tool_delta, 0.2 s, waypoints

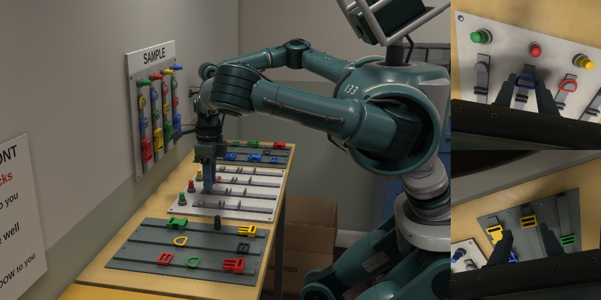R -53 444 1465, 0 100 0, 28 0 96, 47. L -44 467 1114, 0 100 0, 21 0 98, 34. Base. Camera 503, 0 32 95, 100 1 0

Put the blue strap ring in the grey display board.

R500503500500500500499 L500502502500500501488 B500500500
